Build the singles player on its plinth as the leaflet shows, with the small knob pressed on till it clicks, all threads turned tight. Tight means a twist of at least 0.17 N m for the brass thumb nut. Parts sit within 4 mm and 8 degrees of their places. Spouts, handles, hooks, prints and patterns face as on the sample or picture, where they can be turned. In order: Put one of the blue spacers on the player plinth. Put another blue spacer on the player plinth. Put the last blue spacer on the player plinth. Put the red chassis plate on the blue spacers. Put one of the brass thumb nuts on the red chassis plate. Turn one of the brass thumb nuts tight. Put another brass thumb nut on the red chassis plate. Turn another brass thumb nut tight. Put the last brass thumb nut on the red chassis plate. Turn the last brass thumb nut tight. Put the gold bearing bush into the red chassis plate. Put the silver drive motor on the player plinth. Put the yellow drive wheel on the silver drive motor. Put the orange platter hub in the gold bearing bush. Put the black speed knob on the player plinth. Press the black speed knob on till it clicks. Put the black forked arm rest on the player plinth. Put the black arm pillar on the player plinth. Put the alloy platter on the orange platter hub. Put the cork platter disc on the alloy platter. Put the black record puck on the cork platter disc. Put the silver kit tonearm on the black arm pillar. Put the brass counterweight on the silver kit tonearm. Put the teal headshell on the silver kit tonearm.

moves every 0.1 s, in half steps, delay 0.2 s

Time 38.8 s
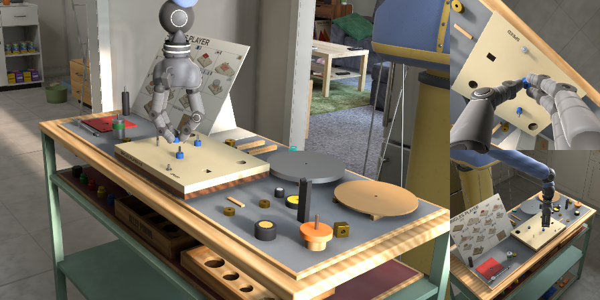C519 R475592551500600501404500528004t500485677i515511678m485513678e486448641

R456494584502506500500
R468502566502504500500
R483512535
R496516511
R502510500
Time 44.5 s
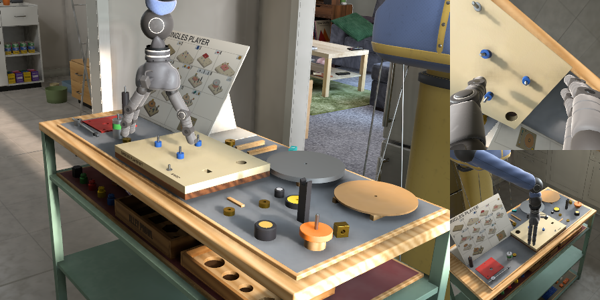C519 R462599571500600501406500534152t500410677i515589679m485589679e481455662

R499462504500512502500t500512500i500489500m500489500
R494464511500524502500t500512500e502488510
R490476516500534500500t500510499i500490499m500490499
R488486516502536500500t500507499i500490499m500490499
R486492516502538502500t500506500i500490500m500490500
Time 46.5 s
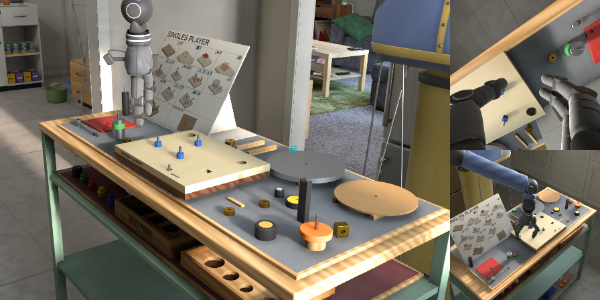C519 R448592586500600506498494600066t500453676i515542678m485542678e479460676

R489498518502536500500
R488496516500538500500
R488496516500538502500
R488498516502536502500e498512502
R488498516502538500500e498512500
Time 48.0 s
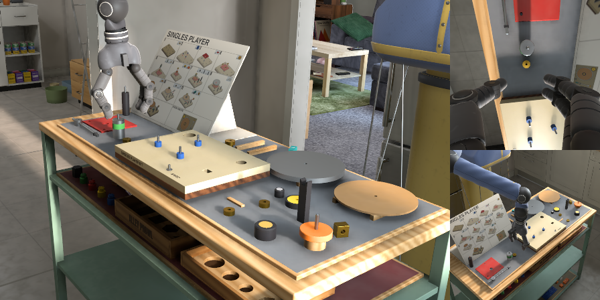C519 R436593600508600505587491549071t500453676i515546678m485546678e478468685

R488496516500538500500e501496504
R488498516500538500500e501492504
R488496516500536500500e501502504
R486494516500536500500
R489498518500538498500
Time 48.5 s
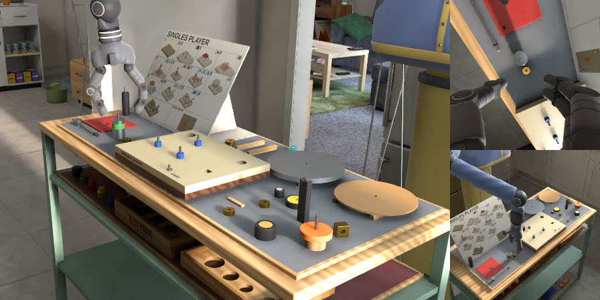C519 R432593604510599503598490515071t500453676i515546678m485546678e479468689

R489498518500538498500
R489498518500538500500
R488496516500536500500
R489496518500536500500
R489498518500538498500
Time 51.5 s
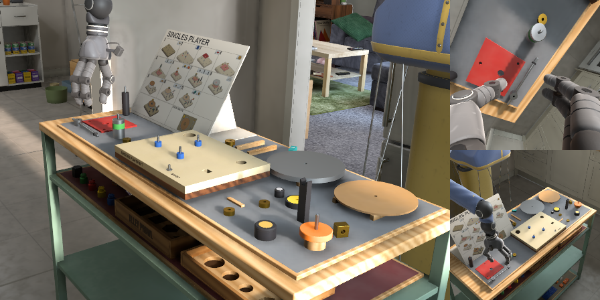C519 R407595632493599485460483410071t500453676i515546678m485546678e486483723

R492504515498534502500
R495504509500520500500
R500500502500506500500
hold
R504496499
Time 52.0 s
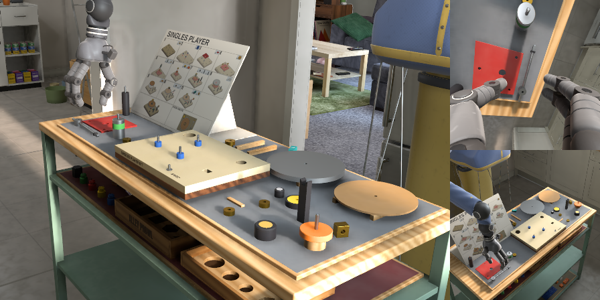C519 R404597635488598486437482425071t500453676i515546678m485546678e486485726

hold
hold
R497506507500516502500
R492518511500528502500
R494530511498526500500
R497532507498516500500
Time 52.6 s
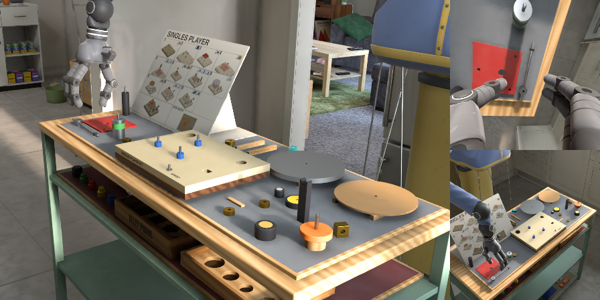C519 R404597636487598487434481428071t500453676i515546678m485546678e486486726

R501530504500508502500
R502522500
R504510499
hold
hold
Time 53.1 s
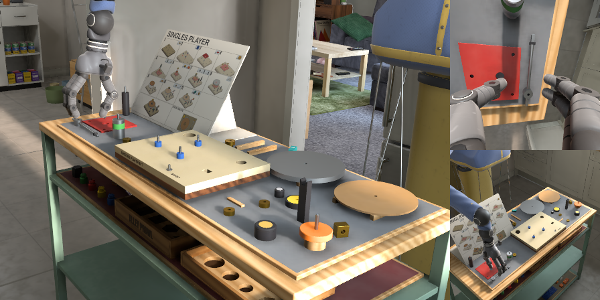C519 R402607638485598488424481438071t500453676i515546678m485546678e486490725

hold
hold
R508510499
R514522500
R512524500
R506516501
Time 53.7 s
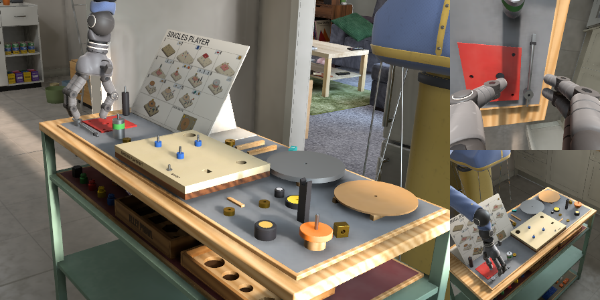C519 R402608638485598488424481437071t500453676i515546678m485546678e486491725

R504508501
R506502501t500498501
R514502500
R526502500t500496501e501498506
R534502499
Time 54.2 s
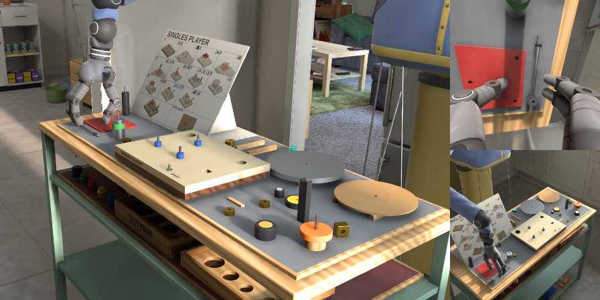C519 R404612638485598489424481437069t500455676i515546678m485546678e487493725

R538500498t500491501
R536500500t500490501
R536500500t500489501
R536502500t500489501
R533502501t500489501
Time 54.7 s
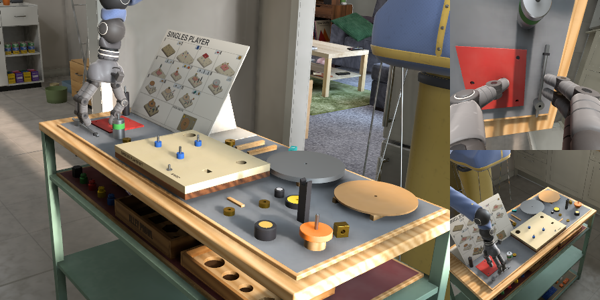C519 R411612638484598489425481437067t500457676i515546678m485546678e488491729

R522502501t500489501
Rt500488501
hold
Rt500488501
hold
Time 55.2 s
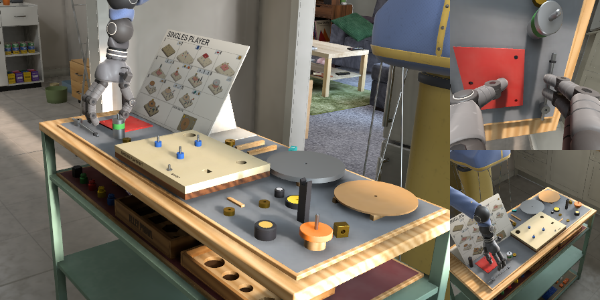C519 R416612638484598489425481437070t500454676i515546678m485546678e489491732

hold
R510494502501498496500t500503492i500492487m500492487
R513488504507496491500t500509486i500488482m500488482
R513494504512492488500t500512485i500490485m500489485
R512508502516488483500t500512489i500497493m500497493
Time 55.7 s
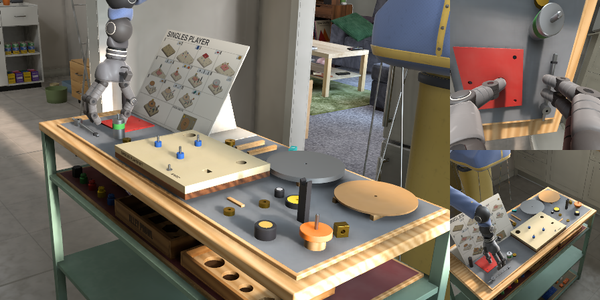C519 R417611638487599490425484436064t500453673i515539671m485540671e489491731

R512512502514490484500i500497498m500497498
R510508502510494488500t500505503i500497499m500497499
R509502503507496495500t500492506i500498500m500498500
Rt500498499
Rt500499496
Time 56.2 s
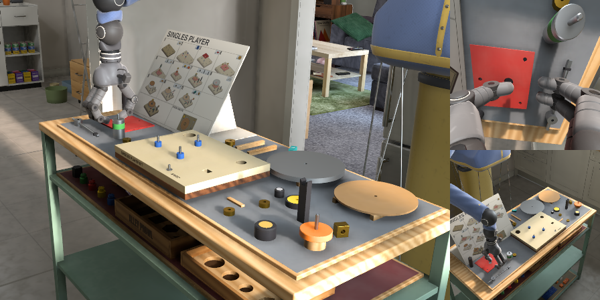C519 R419614639500600500429500430041t500468662i515531660m485531660e485491720

Rt500508494i500494498m500494498
R502496500t500501498i500499500m500499500
Rt500501500i500501501
hold
hold
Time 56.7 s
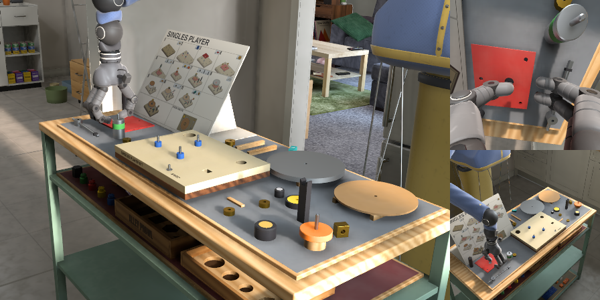C519 R419614640500600501429501429038t500468658i515528659m485528659e484491719

R505506503500506500500
R507516507500510500500
R507520507500508500500
R505516503
hold
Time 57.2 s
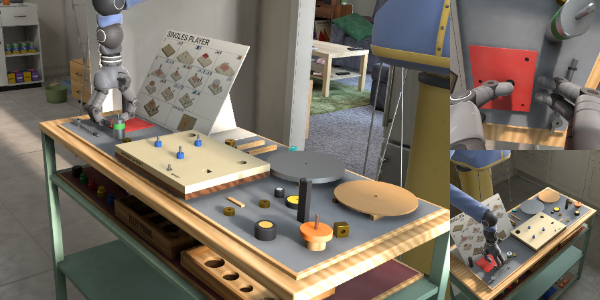C519 R420617641500600501426501433040t500468659i515530660m485530660e485492719

hold
hold
Rt500505501i500495500m500495501
hold
R502500498t500504500i500495500m500495500
Rt500504500i500495500m500494500
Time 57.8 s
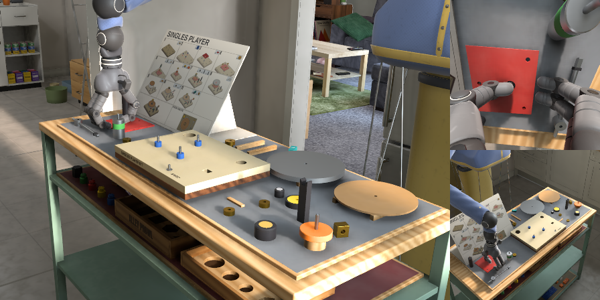C519 R420618641500600501426501433038t500469658i515530660m485529660e485494719

Rt500499500i500495500m500494500
Ri500499499m500499499
Rt500507496i500495497m500495497
Rt500515493i500491495m500491495
Rt500519491i500487494m500486493
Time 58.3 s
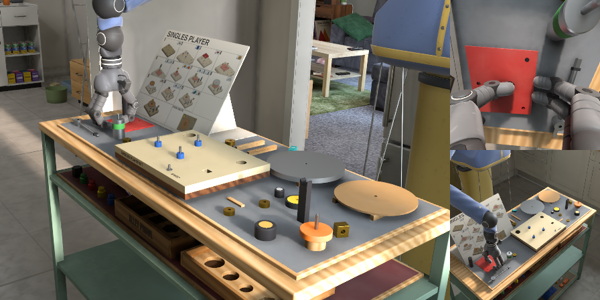C519 R420618641500600501426501433032t500469659i515523660m485523661e485494719

hold
Rt500520491i500485493m500484493
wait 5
R504494499
R504484499
R502466500t500518491i500485493m500485493e500488502
R502448500t500515492i500488495m500488494e501480504
R507428495t500516491i500488495m500487494e501476504
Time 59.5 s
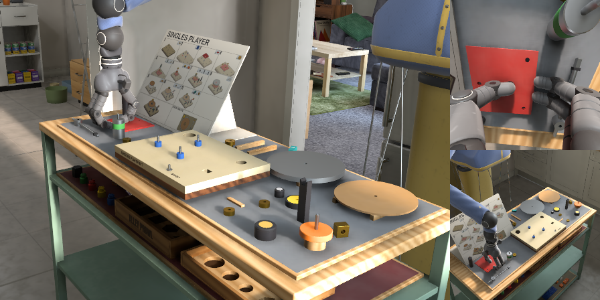C519 R420617641500600501426501433031t500471660i515524660m485524661e485493719

R516412483t500518490i500486494m500486494e500470500
R526412460500502500500t500520488i500485493m500485492e491458483
R542434433
R553458413m500485493
R557480408502502498500
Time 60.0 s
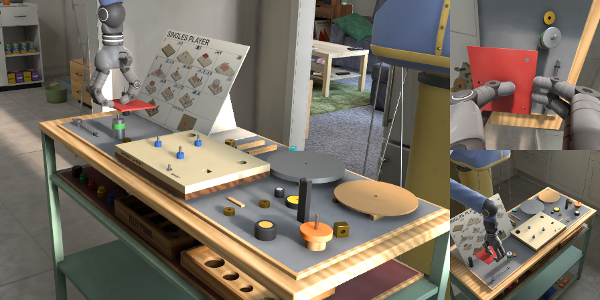C519 R423599637499600500425500434030t500471660i515524660m485523660e485484722

R559488410
R561490408
R563490407
R561490408500502500500
R561490408
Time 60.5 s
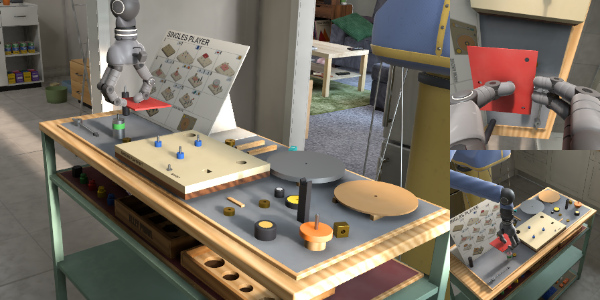C519 R437594613500600501424500435030t500471660i515524660m485523660e481484708

R559490408500502498500
R559490408
R561492410
R561492408500502500500
R561492408
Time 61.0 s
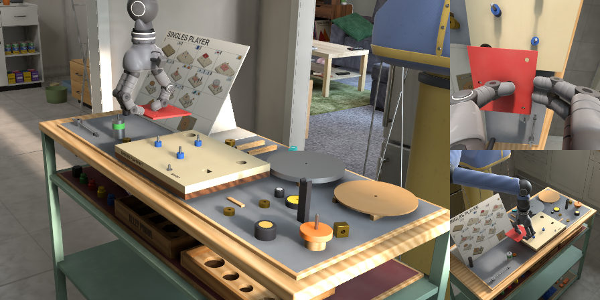C519 R453592588500600501423501436030t500471660i515524660m485523660e478486690

R558496414
R549504426
R534512448500502498500
R519516477e503396455
R506514497e507340454
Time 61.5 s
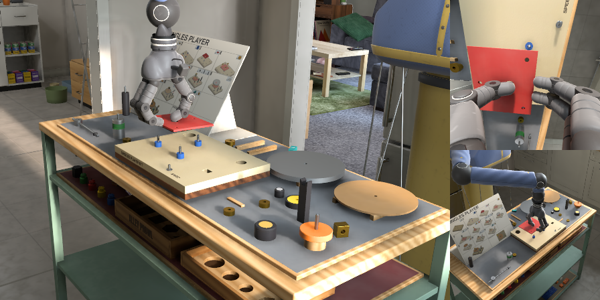C519 R468592564500600501423501437030t500471660i515524660m485523660e478489669

hold
hold
hold
hold
hold
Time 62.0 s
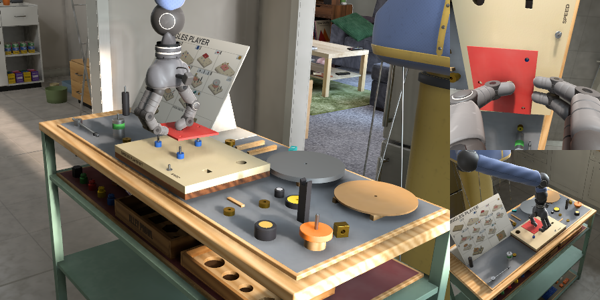C519 R470595561500600501422501437030t500471660i515524660m485523660e479469661

hold
hold
hold
hold
R501502494501500496500
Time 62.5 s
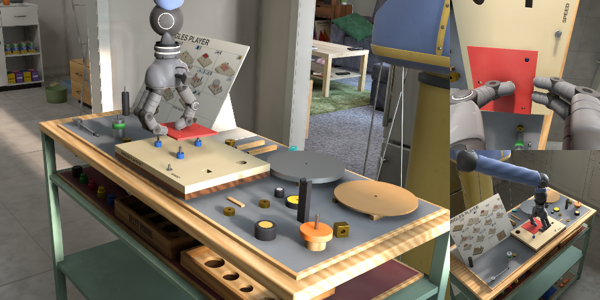C519 R470596561501600501422501437030t500471660i515524660m485523660e479469661

R500508490503500491500
R501512492503500493500
R501512496503500495500
R504514497
R502516500t500521487i500486494m500485494
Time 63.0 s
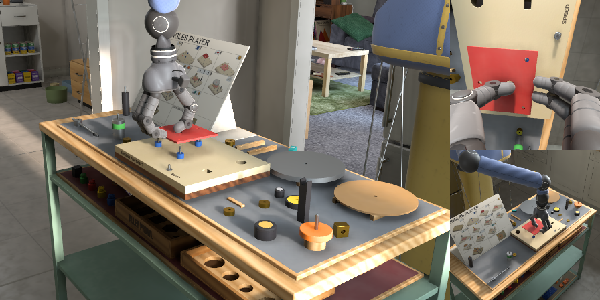C519 R469598560505600502422505437030t500471660i515524660m485523660e479471658

R502516500
R504518501
R504518501
R502518502t500520490i500484493m500484493
hold
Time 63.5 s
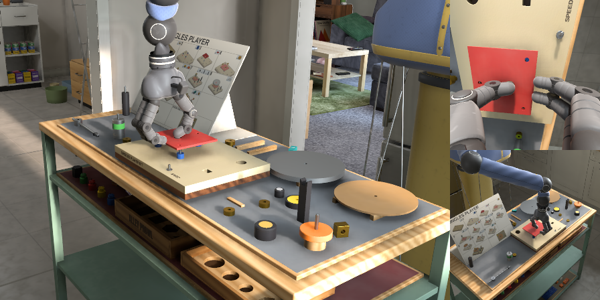C519 R469601559505600503422506437031t500471660i515524660m485524660e480473656

hold
hold
R504508501
R504500501
R505494505
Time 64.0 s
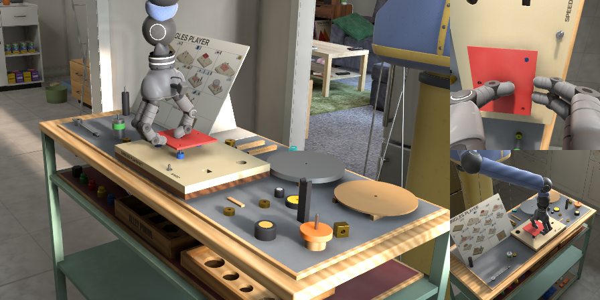C519 R469601559506600503422506438031t500470660i515523660m485523660e480473656

R507490509
R507490509e499492508
hold
hold
hold
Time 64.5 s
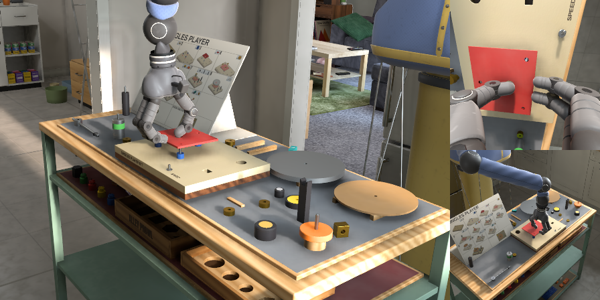C519 R470600561506600503422506437030t500470661i515523660m485523660e479472658

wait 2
Rt500521487i500486493
hold
R502498500
R502502500
R502506500
R502508500
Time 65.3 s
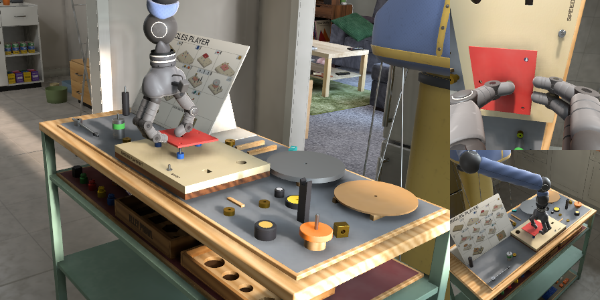C519 R469600561506600503422506437030t500470661i515523660m485523660e479472658

R504510499
R504510499
R504510499
R504506499
R504502499
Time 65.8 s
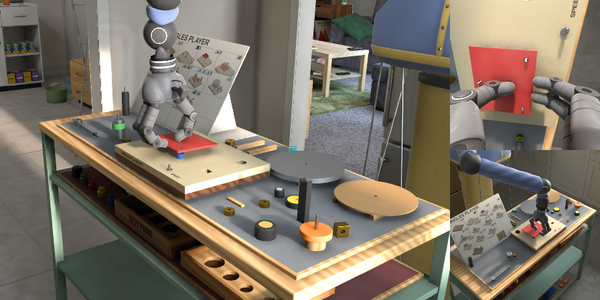C519 R469604561506600503422506437030t500470661i515523660m485523660e479474657

hold
hold
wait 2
R502498500t500511495i500492497m500492497
Rt500499500i500499500m500499500
Rt500498500i500502500m500502500
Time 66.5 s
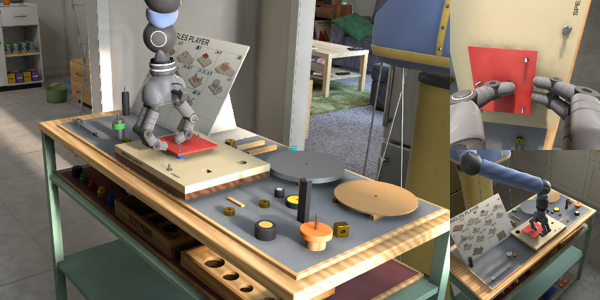C519 R469605561506600503422507438030t500470661i515523660m485523660e479475657

Rt500497500i500503500m500503500
Rt500497500i500504500m500504500
Rt500497500
hold
Rt500497500
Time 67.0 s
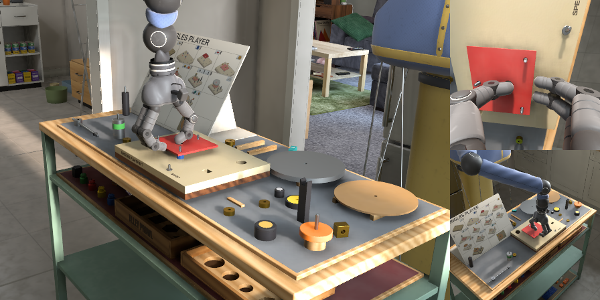C519 R469605561506600503422507437035t500468660i515526661m485526660e479475657

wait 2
R504482501500498500500t500497501
R503460504500496500500
R497452509500486502500t500502500i500501500m500501500
R490464516500472502500t500505499
R485476521500464500500e501474508
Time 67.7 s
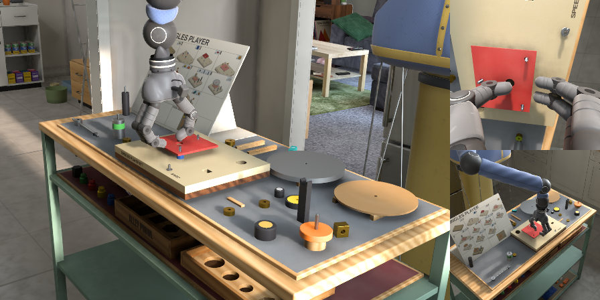C519 R469601561506600503423506436039t500465661i515527661m485527660e479473658

R484486525500464500500t500504499
R485488523500464500500
R488494524500462500500t500502499
R485494523500462500500
R486496524500462502500
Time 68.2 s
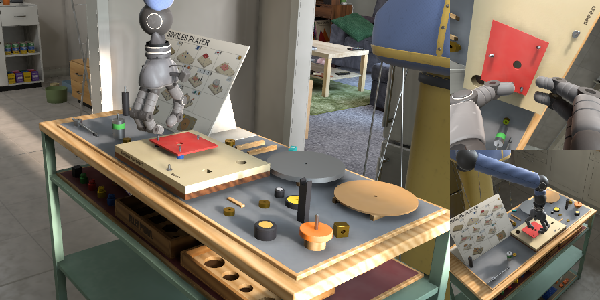C519 R465596567504600504446506416034t500471659i515527661m485527661e480466662

R485498523498462502500e500490512
R485500523498464500500e500492512
R486500524500464500500e501492506
R486500524500462500500
R485498523500462500500
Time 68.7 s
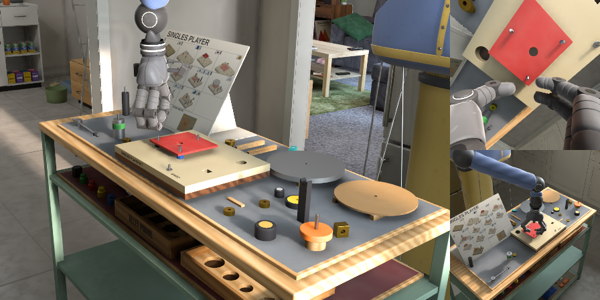C519 R460596573502600504480505402033t500472659i515527661m485527661e479463666

R487500522500462502500
R488500524498464502500
R486498524498464500500
R486498524500462500500e497514519
R485500523500462500500e495522523
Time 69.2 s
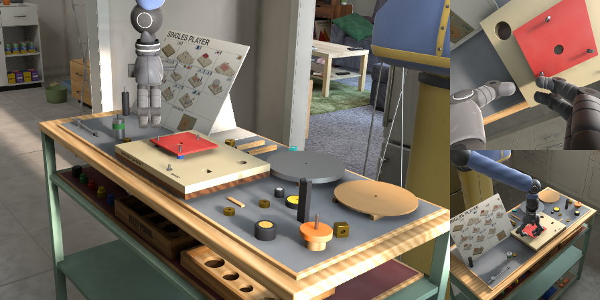C519 R456597580500600504515504401033t500472659i515527661m485527661e480460670

R485502523500464500500e498508516
R486500524500464500500
R487498522498462500500e499508518
R486498524498462500500e496524529
R486500524500462500500e497520523
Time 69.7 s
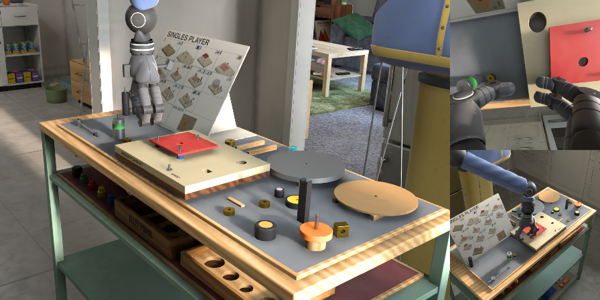C519 R451598586500600504549503413033t500472659i515527661m485527661e479461676

R486500524500464500500
R485500523500464500500
R485500523500462500500e499514520
R485500523500462500500e498526525
R486502524500464500500e499516520
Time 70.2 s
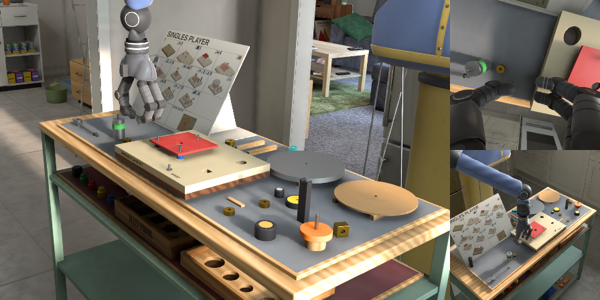C519 R446598593499600503577502436033t500472659i515527661m485527661e479462683

R486502524500464500500
R486502524500462500500
R486504524498462500500e500510512
R485508523498462500500e499526518
R486514524500464500500e498528514
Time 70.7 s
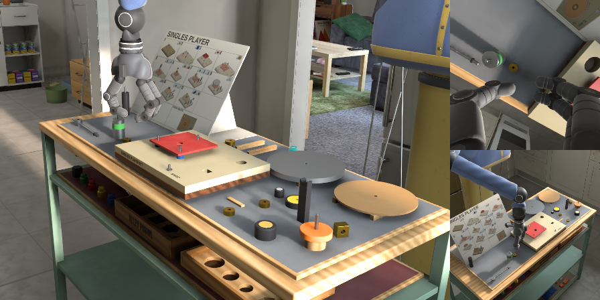C519 R441600599499600502594501467033t500472659i515527661m485527661e479464688

R485520523500466500500
R489526518500470500500
R496536513500480500500
R499536506500488500500
R500530502
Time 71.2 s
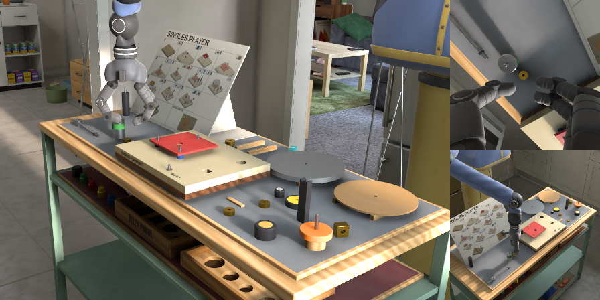C519 R436605605500600501600500500033t500472659i515527661m485527661e479468692

R502518502
hold
hold
hold
hold
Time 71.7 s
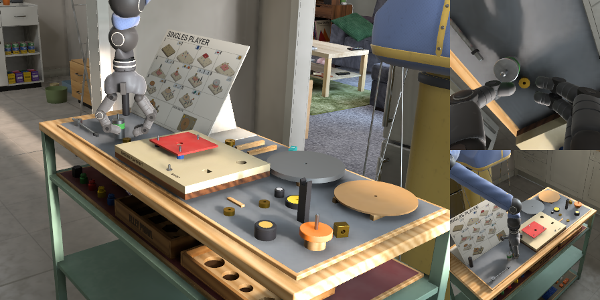C519 R436613606500600501600500505033t500472659i515527661m485527661e479472691

hold
R498508500i500499499m500499499
R496518501t500505498i500495498m500495498
R498520500t500503500i500496500m500496500
R500514500t500504498i500496499m500496499
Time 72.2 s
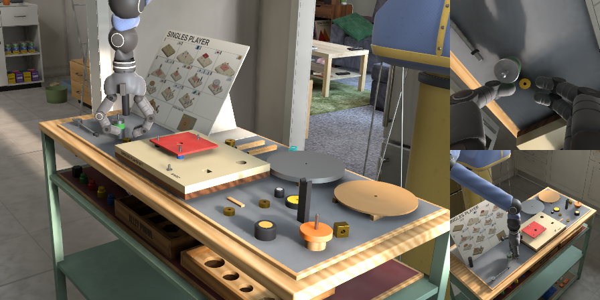C519 R435614606500600501600500505033t500472659i515527660m485527660e479473691

Rt500510496i500491497m500492497
R504498499t500499500i500499500m500499500
R504496499t500504499i500495499m500495499
Rt500496503i500503502m500503502
hold
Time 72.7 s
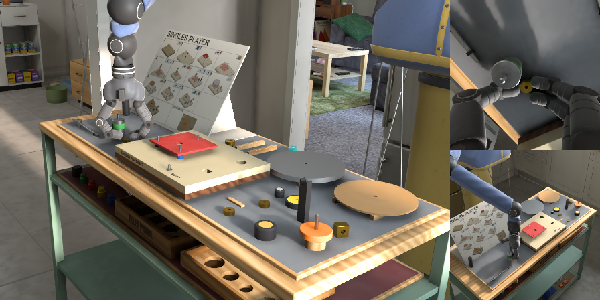C519 R435617606500600501600500505019t500478656i515520658m485520658e479475690

hold
Rt500505501i500496501m500496501
Rt500506500
Rt500506500i500495500m500495500
Rt500504500i500495500m500495500
Ri500495500m500495500
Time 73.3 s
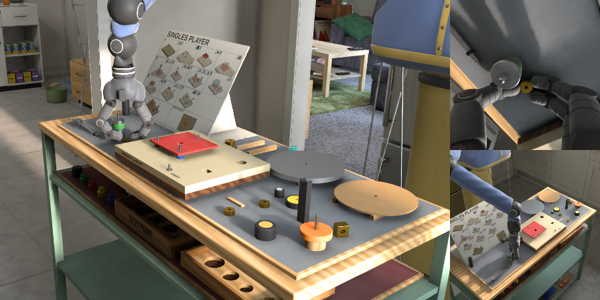C519 R435617606500600501600500505016t500481659i515518660m485519660e479475690

Rt500499499i500499499m500499499
Rt500503497i500496497m500496497
Rt500507495i500494496m500494496
Rt500508495
Rt500509495i500493496m500492496
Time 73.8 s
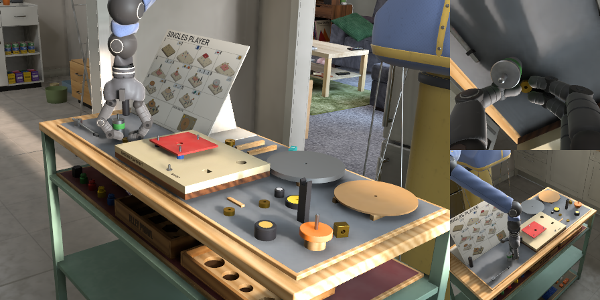C519 R435617606500600501600500505012t500482659i515515660m485516660e479475690

hold
hold
R502494500
R502482500
R504468499500498500500
